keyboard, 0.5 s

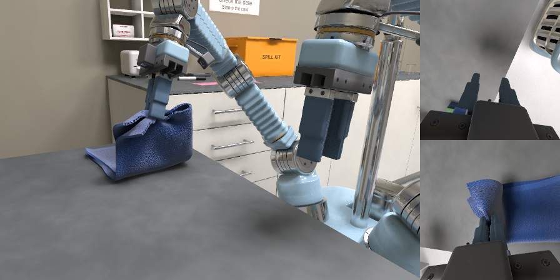R -100 110 543, -14 90 -40, -63 24 74, 7. L 139 113 352, -11 99 -9, 77 14 62, 36. Camera 954, 1 28 96, 100 -2 0

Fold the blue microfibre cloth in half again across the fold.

R> w1 x3
